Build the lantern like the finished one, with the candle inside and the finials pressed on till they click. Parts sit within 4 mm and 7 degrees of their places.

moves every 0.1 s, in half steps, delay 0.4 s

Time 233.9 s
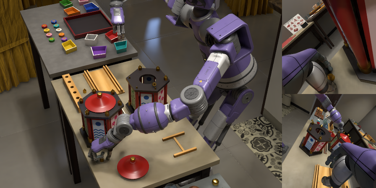C538 R467760710500600500507500400032t515523624i524570625m506570625r490540566e513725785 L451821557500600500600500507032t515477625i524430626m507430626r490460566e546749563

Lt500495500i500506500m500507500
Li499506499m500507499
Lt500496498i499502499m500502498
Lt500490497i499503499m499503498r500499498
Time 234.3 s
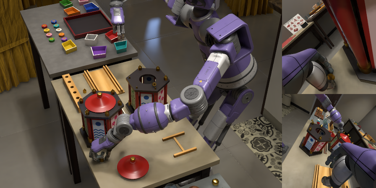C538 R467760710500600500507500400032t515523624i524570625m506570625r490540566e513725785 L451821557500600500600500507016t515469625i524438626m507438626r490460566e546749563

Lt501488496i499503499m499503498r500500497
L500490500m500504498r500500497e498486496
L500468500i499505498m500505498r500500497
L510442504t501491498r500500497
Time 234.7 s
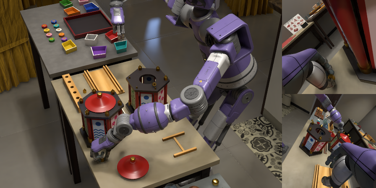C538 R467760710500600500507500400032t515523624i524570625m506570625r490540566e513725785 L451821557500600500600500507012t515468625i524441626m507442626r490460566e546749563

L529422513
L544408520r500499497
L554410524
L558410525
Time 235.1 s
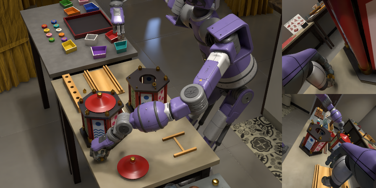C538 R467760710500600500507500400032t515523624i524570625m506570625r490540566e513725785 L451818556500600500600500507010t515466624i524441626m506441626r490460562e546746562

L558412528t500491497r500499498
L558410528e554456479
L557414530e550458483
L556416540r500499499e543464488
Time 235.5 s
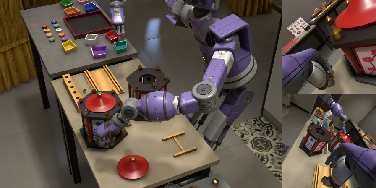C538 R467760710500600500507500400032t515523624i524570625m506570625r490540566e513725785 L461798561499600499600501507010t515467625i524441625m506441626r490459558e560736552

L551424554
R500500500 L543432571
L529452588
L516470601
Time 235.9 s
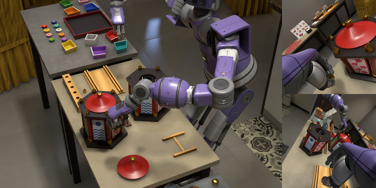C538 R467760710500600500507500400032t515523624i524570625m506570625r490540566e513725785 L472782566499600499600501507010t515467624i524442625m506441626r490458557e569729549

L505486605
L500496610e434492516
L498500609e426492522
L497500611e417494530
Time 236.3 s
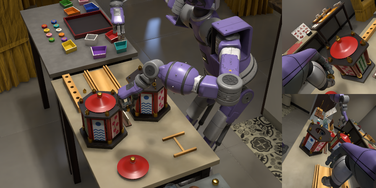C538 R467760710500600500507500400032t515523624i524570625m506570625r490540566e513725785 L481767583499600500600501507010t515467624i524442625m506441626r490457556e570725549

L497500611e413498537
L496498609e410496546
L496498609e411496554
L497504608e411498563
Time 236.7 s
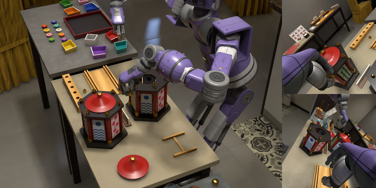C538 R467760710500600500507500400032t515523624i524570625m506570625r490540566e513725785 L481766603500600500600500507010t515467624i524442625m506441626r490457556e560723551

L497506608e414500571
L497516584e436508558
L500532551e464516537
L501534517
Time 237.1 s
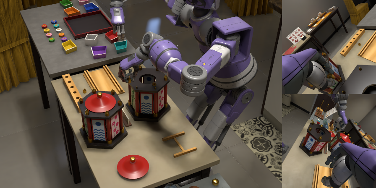C538 R467760710500600500507500400032t515523624i524570625m506570625r490540566e513725785 L480766626500600500600500507010t515467624i524442625m506441626r490457556e541723561

L502518504
hold
hold
R500500500
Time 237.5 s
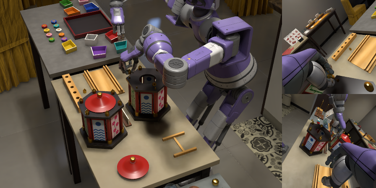C538 R467760710500600500507500400032t515523624i524570625m506570625r490540566e513725785 L480771644500600500600500507010t515467624i524442625m506441626r490457556e526725573

L499502499
L497506500
L499512501
L499518501
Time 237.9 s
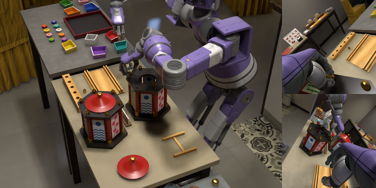C538 R467760710500600500507500400032t515523624i524570625m506570625r490540566e513725785 L480772645500600500600500507010t515467624i524442625m506441626r490457556e526726573

L500518500
hold
hold
hold
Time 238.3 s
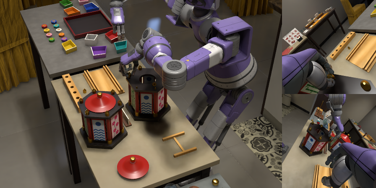C538 R467760710500600500507500400032t515523624i524570625m506570625r490540566e513725785 L480775645500600500600500507010t515467624i524442625m506441626r490457556e526727574

R487514491 Lt500495499i500502499m500502499
R472530480 Lt500499500i500501500m500501500
R455550470 Lt500501500i500499500m500499500
R441564461 Lt500501500i500498500m500498500
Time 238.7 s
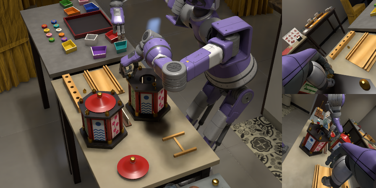C538 R467760710500600500507500400032t515523624i524570625m506570625r490540566e513725785 L480776645500600500600500507010t515467624i524442625m506441626r490457556e526728573

R435572455e431482460 Lt500502500i500497500m500497500
R434572454e430480453 Lt500503500i500497500m500497500
R432572452 Lt500508500i500492500m500491500r500501504
R433572455 Li500492500r500502506
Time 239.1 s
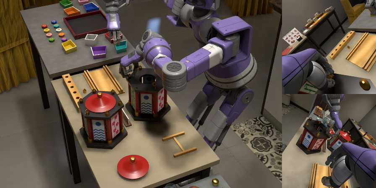C538 R459769704500600500507500400032t515523624i524570625m506570625r490540566e504722780 L480776645500600500600500507013t515469625i524440625m506440626r490457556e526728573

R433572455 Lr500503507
R435570455 Lt500501500r500501505
R434572454 Lr500500504
R434572454e446532419
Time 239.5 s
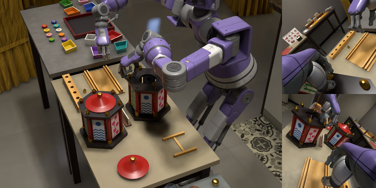C538 R445785694501600500507500400032t515523624i524570625m506570625r490540566e490720768 L480776645500600500600500507028t515475625i524433625m506432626r490458560e526728573

R432572452e452536410
R435568455 L500496500
R447556463 L500478500
R465542476 L504460496500502500500
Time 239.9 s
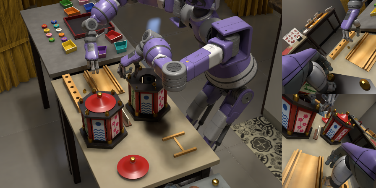C538 R431800684501600500507500400032t515523624i524570625m506570625r490540566e477725752 L480776645500600500600500507031t515476625i524430625m506430626r490459565e526728573

R481518488 L521446471500510500500
L541450443500520500500
L555466421500526500500e600482416
L562484410500532500500e627492413
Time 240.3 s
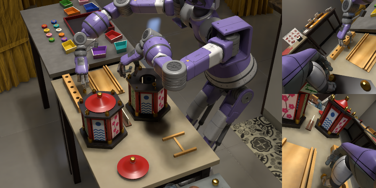C538 R421811677501600500507500400032t515523624i524570625m506570625r490540566e472732739 L480773645500600500600500507031t515476625i524430625m506430626r490459566e526727574

L563492409501532499500
L565494407501532499500
L565494407499532499500
L563494406499532499500
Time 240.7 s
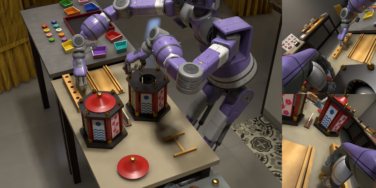C538 R419813676500600500507500400032t515523624i524570625m506570625r490540566e471735735 L490764629499600500599501488031t515476625i524430625m506430626r490459566e546722557

L563494406499534499500
L563494406500534500500
L563492406500532500500
L565494407499532499500
